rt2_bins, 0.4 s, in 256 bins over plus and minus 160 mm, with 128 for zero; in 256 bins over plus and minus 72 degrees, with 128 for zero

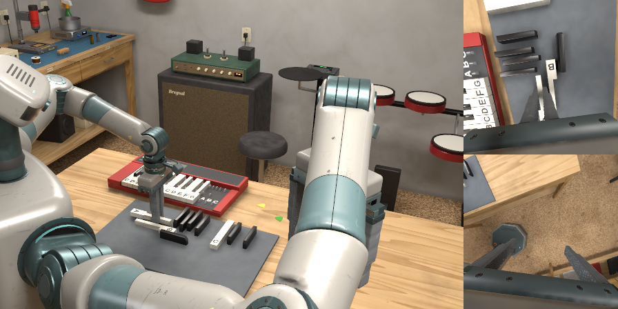R 387 -480 1272, 0 0 -100, 0 -100 0, 128. L 531 290 892, 0 0 -100, -88 -48 0, 11. Base. Camera -162 -900 1776, 57 69 -44, 78 -63 2

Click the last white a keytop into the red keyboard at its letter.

0 128 128 128 128 128 128 0 155 131 154 128 128 153 255 128 128 128
